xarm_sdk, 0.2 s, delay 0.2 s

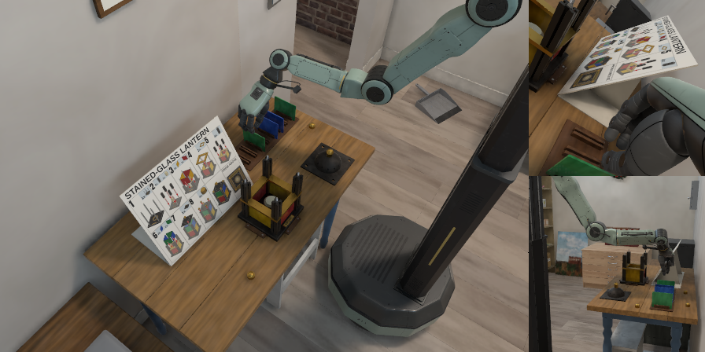R 647 212 141, 10 4 -99, 17 98 6, 12, tips 20 41 149, 31 72 150, 8 72 150, -13 49 80. Base. Camera -16 1113 1285, 34 -51 -79, -82 -57 1
arm.set_servo_cartesian([646.7, 212.1, 140.9, 176.7, 5.2, 169.6])
arm.set_gripper_position(90)
arm.move_thumb(19.7, 40.6, 148.6)
arm.move_index(30.6, 71.6, 149.7)
arm.move_middle(8.1, 72.1, 149.5)
arm.move_ring(-13.0, 48.6, 79.6)
base.move(0.0, 0.0, 0.0)

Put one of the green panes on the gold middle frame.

arm.set_servo_cartesian([666.9, 193.0, 118.5, 176.7, 7.7, 176.8])
arm.set_gripper_position(94)
arm.move_thumb(19.6, 40.7, 148.6)
arm.move_index(30.6, 70.8, 148.9)
arm.move_middle(8.8, 71.8, 149.7)
arm.move_ring(-13.0, 48.5, 79.6)
